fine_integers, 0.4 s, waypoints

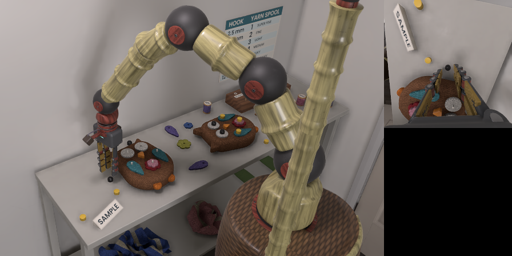R 647 76 60, 0 0 -100, 100 -4 0, 33. Base. Camera -203 863 1085, 45 -67 -59, -80 -59 7
64714,7635,6049,-22644,-21736,1,3253,0,0,0

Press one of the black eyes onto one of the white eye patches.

64712,7607,1865,-22645,-21733,4,3253,8,-10,0
